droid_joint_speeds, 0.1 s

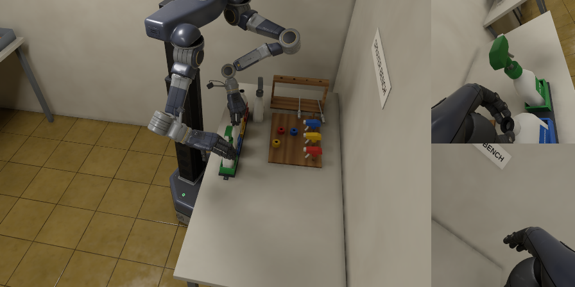R joints 86 43 -22 91 80 -99 -49, 382 -502 411, 39 15 -91, 85 31 42, 96, tips 15 -12 123, 21 106 124, 4 106 125, -13 107 122, -28 104 102. L joints -13 77 -126 115 21 -73 111, 232 -101 198, 1 -1 -100, -73 68 -2, 18, tips 15 -30 124, 24 -64 125, 6 -62 125, -10 -42 56, -22 -41 51. Torso joints 699. Base. Camera 821 -1241 1331, -37 60 -71, 87 50 -3

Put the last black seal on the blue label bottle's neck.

[0.00, 0.00, 0.00, 0.00, 0.00, 0.00, 0.00, 0.00, 0.000, 0.000, 0.000, 0.000, 0.000, 0.000, 0.000, 0.000, 0.000, 0.000, 0.000, 0.000, 0.000, 0.000, 0.000, 0.01, 0.03, 0.04, 0.03, 0.04, -0.01, -0.02, 0.79, 0.000, 0.027, 0.004, 0.000, -0.021, 0.004, 0.000, -0.016, 0.004, 0.000, 0.000, 0.000, 0.000, 0.000, 0.000, 0.000, 0.000, 0.000, 0.00]
